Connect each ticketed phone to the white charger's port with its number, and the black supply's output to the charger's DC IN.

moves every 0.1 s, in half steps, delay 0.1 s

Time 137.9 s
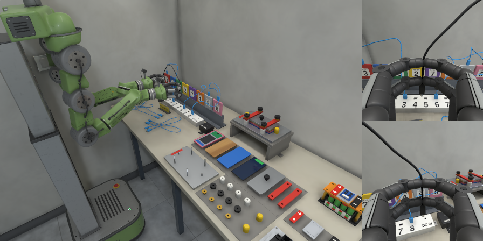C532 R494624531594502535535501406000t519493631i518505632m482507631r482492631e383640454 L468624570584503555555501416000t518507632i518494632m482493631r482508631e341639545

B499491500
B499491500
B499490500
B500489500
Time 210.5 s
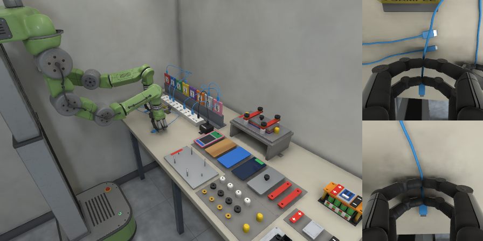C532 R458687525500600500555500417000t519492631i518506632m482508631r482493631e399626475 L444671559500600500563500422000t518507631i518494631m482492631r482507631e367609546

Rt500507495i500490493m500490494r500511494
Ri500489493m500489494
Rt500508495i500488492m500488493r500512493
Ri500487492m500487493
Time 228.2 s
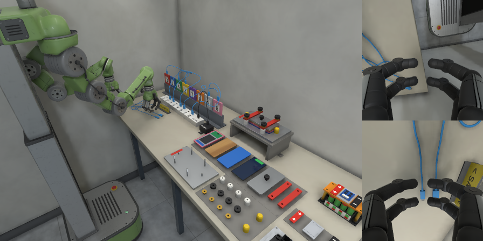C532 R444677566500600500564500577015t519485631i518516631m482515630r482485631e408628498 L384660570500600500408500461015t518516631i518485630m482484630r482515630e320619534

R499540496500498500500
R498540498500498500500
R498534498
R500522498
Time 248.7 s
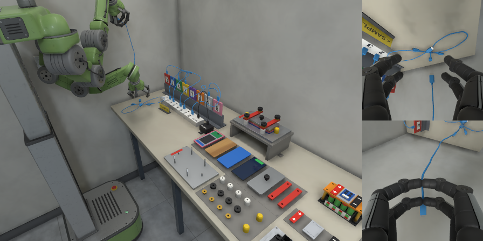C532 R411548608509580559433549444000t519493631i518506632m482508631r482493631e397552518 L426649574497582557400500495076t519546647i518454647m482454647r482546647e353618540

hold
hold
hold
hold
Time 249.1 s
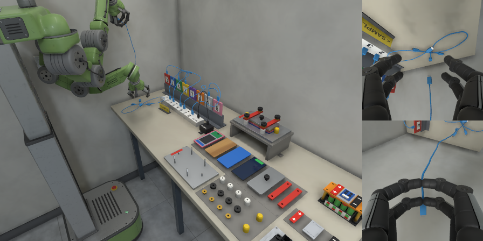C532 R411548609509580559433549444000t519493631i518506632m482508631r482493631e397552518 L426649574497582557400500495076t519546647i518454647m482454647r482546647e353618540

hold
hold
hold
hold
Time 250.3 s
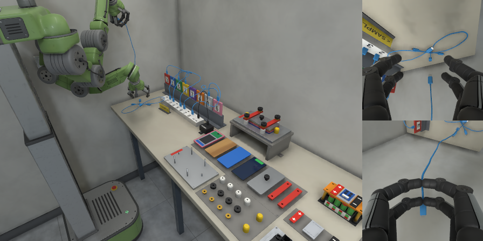C532 R411548609509580559433549444000t519493631i518506632m482508631r482493631e397552518 L426649574497582557400500495076t519546647i518454647m482454647r482546647e353618540

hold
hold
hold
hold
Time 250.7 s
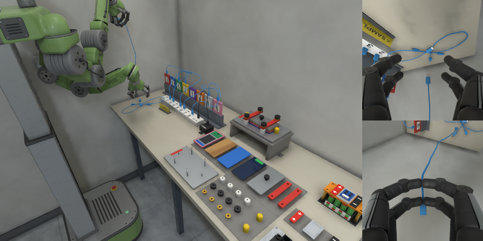C532 R411548609509580559433549444000t519493631i518506632m482508631r482493631e397552518 L426649574497582557400500495076t519546647i518454647m482454647r482546647e353618540

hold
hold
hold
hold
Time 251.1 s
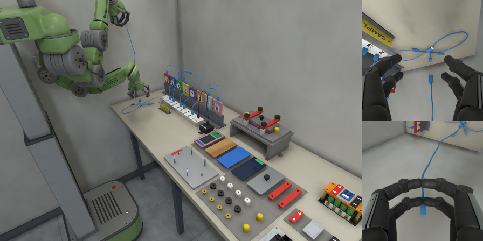C532 R411548609509580559433549444000t519493631i518506632m482508631r482493631e397552518 L426649574497582557400500495076t519546647i518454647m482454647r482546647e353618540

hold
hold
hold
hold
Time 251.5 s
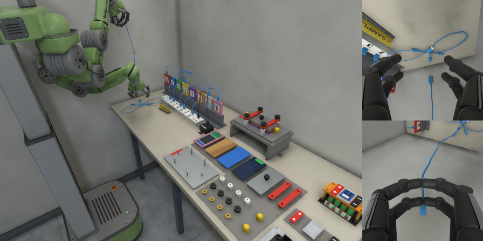C532 R411548609509580559433549444000t519493631i518506632m482508631r482493631e397552518 L426649574497582557400500495076t519546647i518454647m482454647r482546647e353618540

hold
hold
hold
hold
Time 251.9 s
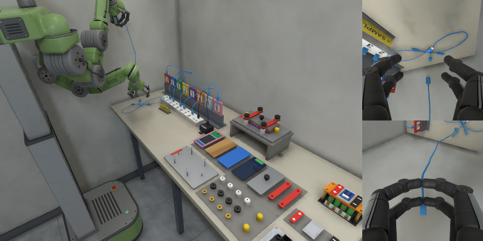C532 R411548609509580559433549444000t519493631i518506632m482508631r482493631e397552518 L426649574497582557400500495076t519546647i518454647m482454647r482546647e353618540

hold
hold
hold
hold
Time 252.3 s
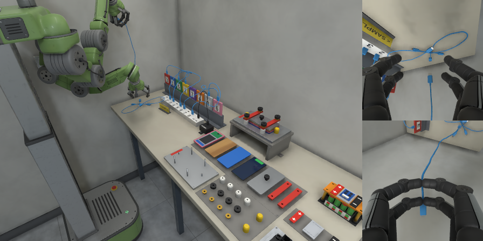C532 R411548609509580559433549444000t519493631i518506632m482508631r482493631e397552518 L426649574497582557400500495076t519546647i518454647m482454647r482546647e353618540

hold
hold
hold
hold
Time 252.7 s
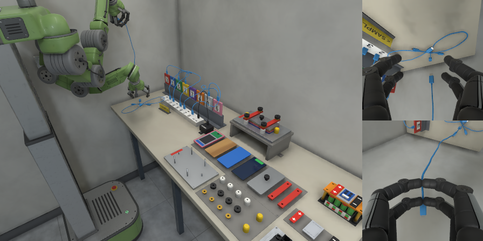C532 R411548609509580559433549444000t519493631i518506632m482508631r482493631e397552518 L426649574497582557400500495076t519546647i518454647m482454647r482546647e353618540

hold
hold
L479502494491496496500t500498500i500502500m500502500r500498500
L453508489479490492500t500493494i500508493m500507493r500492493
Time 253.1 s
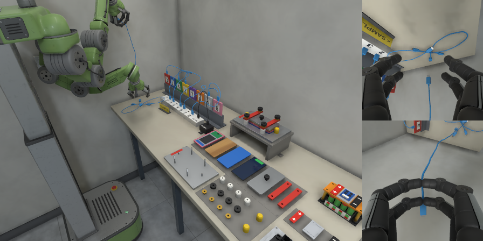C532 R411548609509580559433549444000t519493631i518506632m482508631r482493631e397552518 L426650574497583556400500494076t519546647i518454647m482454647r482546647e353618540

L418516483462480488500t500489488i500512487m500512487r500488487
L390520478450472486500t500488485i500512485m500512485r500488485
L375522473444466487500t500491494i500500501m500501501r500500501
L377524473443466491500t500497501i500504502m500504502r500496502
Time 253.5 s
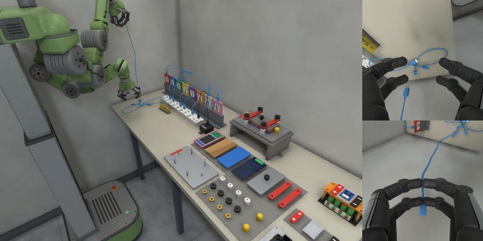C532 R411548609509580559433549444000t519493631i518506632m482508631r482493631e397552518 L408653570499595531402506479049t519533634i518467634m482467634r482532634e340620542

L403520476452472494500t500504503i500503496m500503496r500497496
L434512483468482498500t500503497i500502493m500502493r500498493
L467508489484490501500t500499494i500500494m500500494r500500494
L489504496494496501500t500498498i500499500m500499500r500501500
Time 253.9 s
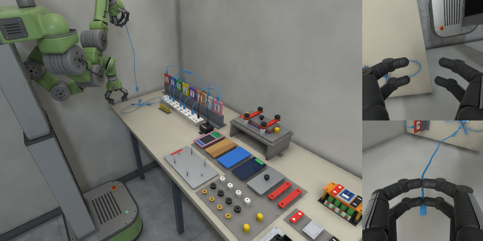C532 R410548609509580559433549444000t519493631i518506632m482508631r482493631e397552518 L390657566501600502408502462049t519534634i518469632m482469632r482531632e324621537

L498500498t500495499i500507499m500507499r500494499
Lt500498499i500501499m500501499r500499499
Lt500499500i500504498m500504498r500496498
Lt500501499i500498500m500498500r500502500
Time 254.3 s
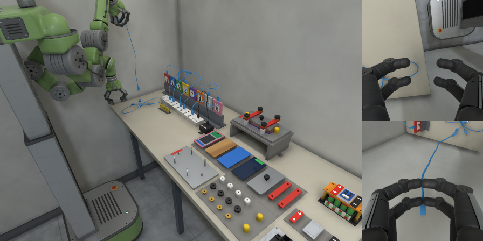C532 R411548609509580559433549444000t519493631i518506632m482508631r482493631e397552518 L390657566501600500408501461042t519530631i518472631m482472631r482529631e323621537

Li500498500m500498500r500502500
hold
hold
R499498496
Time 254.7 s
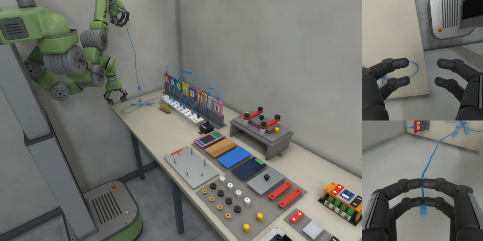C532 R411548609509580559433549444000t519493631i518506632m482508631r482493631e397552518 L390657566500600500408501461044t519531631i518470631m482470631r482530631e323621537

hold
hold
hold
hold
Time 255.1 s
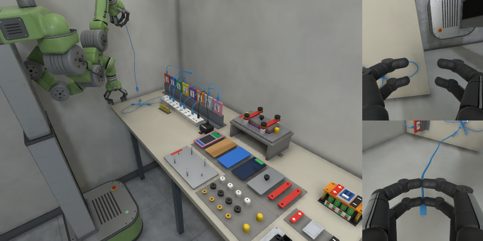C532 R410548609509580559433549444000t519493631i518506632m482508631r482493631e397552518 L390657566501600500408501461045t519531631i518470631m482470631r482530630e323621537

hold
hold
hold
hold
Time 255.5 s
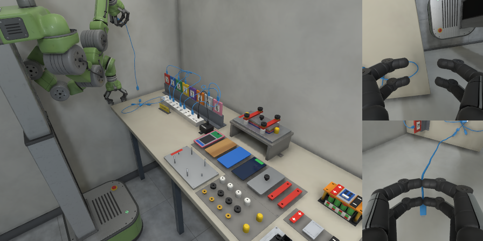C532 R411548609509580559433549444000t519493631i518506632m482508631r482493631e397552518 L390657566500600500408501461045t519531631i518470631m482470631r482530630e323621537

hold
hold
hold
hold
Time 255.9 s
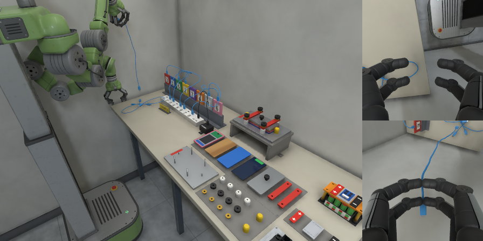C532 R410548609509580559433549444000t519493631i518506632m482508631r482493631e397552518 L390657566501600500408501461045t519531631i518470631m482470631r482530630e323621537

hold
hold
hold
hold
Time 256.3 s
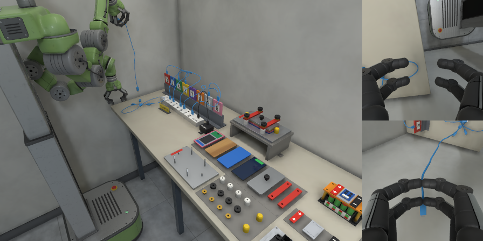C532 R411548609509580559433549444000t519493631i518506631m482508631r482493631e397552518 L390657566501600500408501461045t519531631i518470631m482470631r482530630e323621537

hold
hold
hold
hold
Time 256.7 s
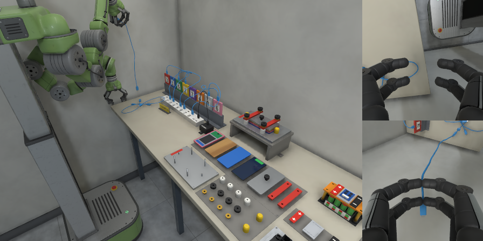C532 R410548609509580559433549444000t519493631i518506631m482508631r482493631e397552518 L390657566501600500408501461045t519531631i518470631m482470631r482530630e323621537

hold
R502504492502500498500
R503510486
R504522478505500497500
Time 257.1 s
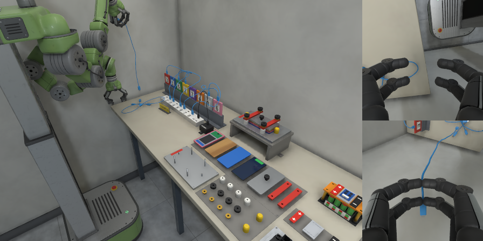C532 R411549608510580560433550444000t519493631i518506631m482508631r482493631e397553517 L390657566501600500408501461045t519531631i518470631m482470631r482530630e323621537

R508530471505498497500
R509536467503498496500e504554480
R511536467501498496500
R510540469496500497500
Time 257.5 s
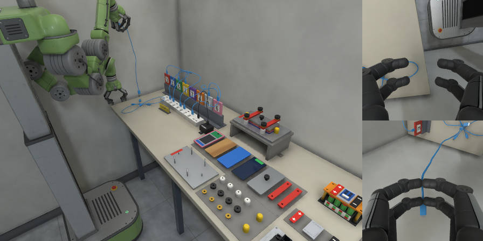C532 R412555603511578562435552445000t519493631i518506631m482508631r482493631e397562513 L390657565501600500408501461045t519531631i518470631m482470631r482530630e323621537

R510538469494500499500e504544491 Le495478497
R509538467492498498500e505542497
R509540467492498498500e506538491
R509542467492500498500
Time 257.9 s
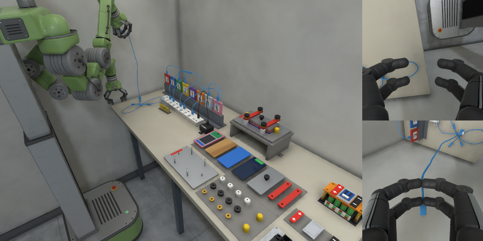C532 R415563597511580559436552443000t519493631i518506631m482508631r482493631e398571511 L390657566500600500408500461045t519531631i518470631m482470631r482530630e322618536

R510540469492500498500
R510544471490502500500
R509554477487506504500
R506566481482512509500
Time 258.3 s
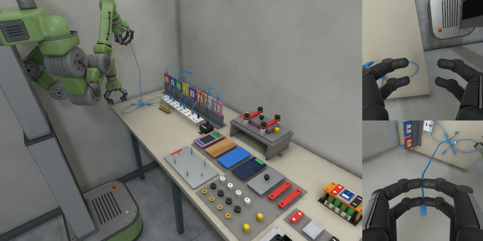C532 R417572591512583554436548440000t519493631i518506631m482508631r482493631e398577507 L390657565501600500408501461045t519531631i518470631m482470631r482530630e322619537

R506574481479514512500
R513568466485508505500
R524558444493500496500
R531540416502492488500
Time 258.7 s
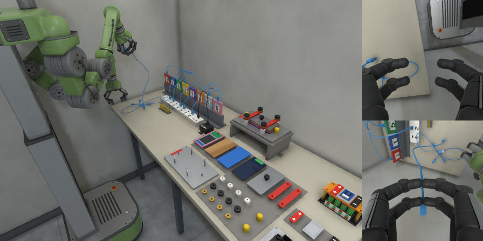C532 R419587586511589544430538440000t519493631i518506631m482508631r482493631e398581504 L390657566501600500408501461045t519531631i518470631m482470631r482530630e322619537

R539532400508486481500
R542528392506486479500
R544530393502488478500
R547532399498492481500
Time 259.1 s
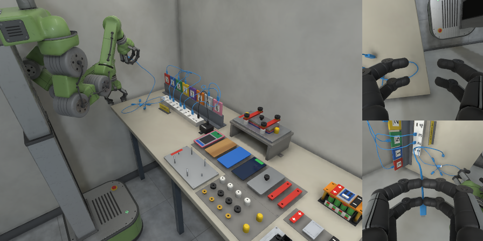C532 R427594566518585549440549437000t519493631i518506632m482508631r482493631e398596489 L390657565501600500408501461045t519531631i518470631m482470631r482530630e322619536

R550536404495494483500
R557542411490500488500
R561550418485504491500 L500500498
R561556422482510498500 L508502500
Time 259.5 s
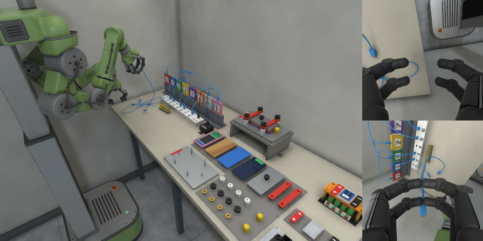C532 R438602547526585547447553433000t519493631i518506632m482508631r482493631e396605474 L390657565501600500408501461045t519531631i518470631m482470631r482530630e322619537

R557562422481514502500 L522506504
R548566422482518507500 L549512512e545504519
R540572424482520511500 L578520516e568502528
R526580434480524516500 L606526521e593506537
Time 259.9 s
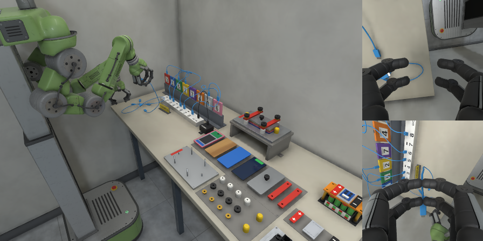C532 R449615531527590534439543433000t519493631i518506632m482508631r482493631e394608467 L397659567500600500408500461045t519531631i518470631m482470631r482530630e327620539

R512590441482528521500 L622530524
R500594451483528523500 L624530525
R490588457483528521500 L616528521
R488568467487522516500 L587522515
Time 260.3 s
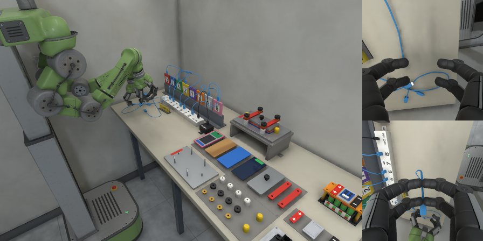C532 R451633519518597518423525442000t519493631i518506632m482508631r482493631e392612463 L421666572499600500408499461045t519531631i518470631m482470631r482530630e348621546

R488544477492514511500 L557512511
R490520488497506505500 L527504506
hold
hold
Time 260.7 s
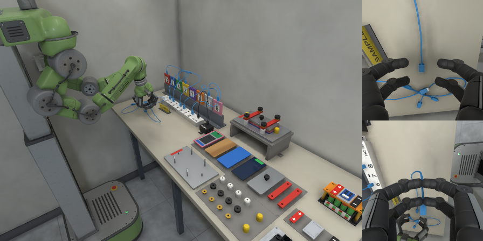C532 R449642515512599512416517448000t519493631i518506632m482508631r482493631e390614461 L432668574500600500408500461045t519531631i518470631m482470631r482530630e360622550

hold
hold
hold
R500498502
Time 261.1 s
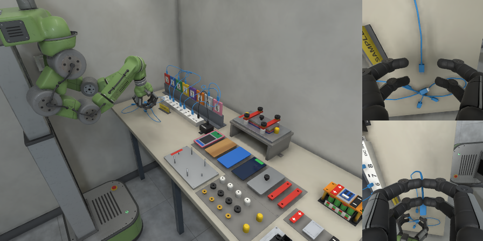C532 R449642515512599512416517448000t519493631i518506632m482508631r482493631e390614461 L432668574500600500408500461045t519531631i518470631m482470631r482530630e360622550

hold
hold
hold
hold
R498498500
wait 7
L498504500t500496500i500502500m500502500r500498500
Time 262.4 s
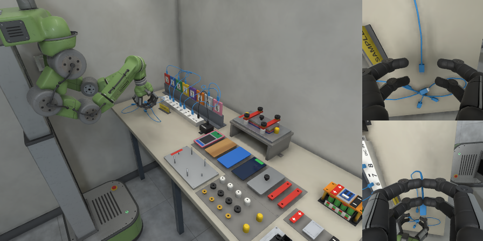C532 R449642516512599512416517448000t519493631i518506631m482508631r482493631e390614461 L432668574500600500408501461045t519531631i518470631m482470631r482530630e360622550

L498510500t500491500i500508500m500508500r500492500
L500516500500498500500t500487500i500512500m500512500r500488500
L500520500t500490500i500512500m500512500r500488500
L500522500500498500500t500493500i500505500m500505500r500495500
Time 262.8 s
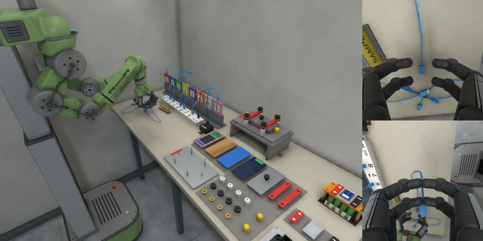C532 R449642516512599512416517448000t519493631i518506631m482508631r482493631e390614461 L432671574500600500408500460026t519520631i518478631m482478631r482522631e360623550

L500522500500498500500i500505500m500505500r500495500
L500522500500496500500t500505499i500503499m500503499r500497499
L498524500t500504500i500502500m500502500r500498500
L498522500t500501500
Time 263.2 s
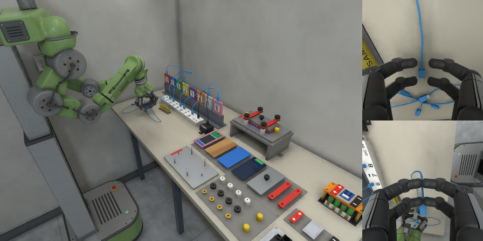C532 R449642516512599512416517448000t519493631i518506631m482508631r482493631e390614461 L432676574500600500409500458018t519518630i518484630m482484630r482516630e360625550

L500522500500498500500t500496499i500504498m500505498r500496498
L500522500t500497500i500501500m500501500r500499500
L500526498500498500500t500498499i500502499m500502499r500498499e498500500
L498528500500498498500t500496499i500506498m500506498r500494498
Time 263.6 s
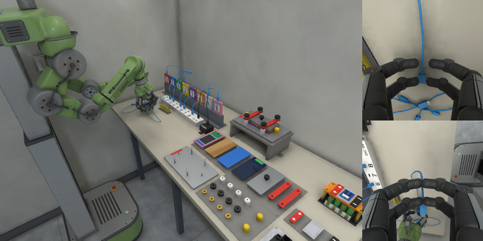C532 R449642516512599512416517448000t519493631i518506631m482508631r482493631e390614461 L432681574500600500410500457015t519517630i518486630m482486630r482514630e360626550

L498528500t500499501i500499501m500499501r500501501
L498526500t500500501
L498520500500500500500t500501501
hold
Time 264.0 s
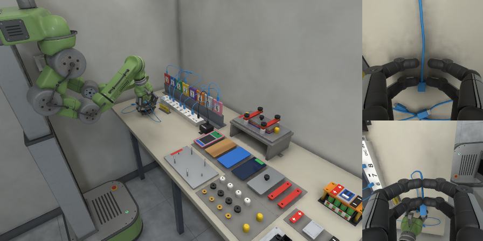C532 R449641516512599512416517448000t519493631i518506631m482508631r482493631e390614461 L432686574500600500410500456013t519515631i518486630m482486630r482514630e359627550

hold
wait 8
Lt500497500i500502500m500502500r500498500
Lt500494500i500505500m500505500r500495500
hold
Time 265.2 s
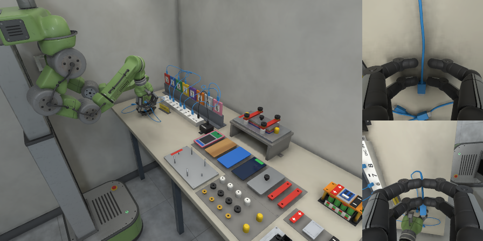C532 R449642516512599512416517448000t519493631i518506631m482508631r482493631e390614461 L432687574500600500410500456013t519515631i518485631m482486631r482515631e359627550

Lt500496500i500505500m500505500r500495500
Lt500496500i500505500m500505500r500495500
Li500505500m500505500r500495500
Lt500496500i500505500m500505500r500495500
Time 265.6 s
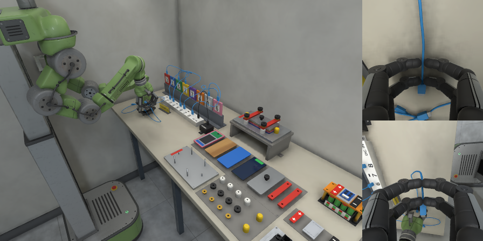C532 R449642516512599512416517448000t519493631i518506631m482508631r482493631e390614461 L432687574500600500410500456001t519508631i518491631m482491631r482509631e359627550

Lt500496499i500506499m500500499r500500499
Lt500495499i500506499m500500499r500500499
R498500502 Lt500498497i500504497m500505497r500496497
R497504504 Lt500496496i500507495m500508496r500492496
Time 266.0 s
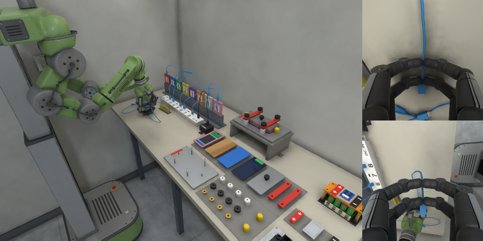C532 R449642516512599512416517448000t519493631i518506632m482508631r482493631e390614461 L432687574500600500410500456000t519507632i518493632m482492631r482508631e359627550

R494512509
R493522515 Li500507495m500508496
R491532523500502500500 Lt500494497i500508495m500509496r500491496
R490538529 L498496500t500494496i500509495m500510495r500491495
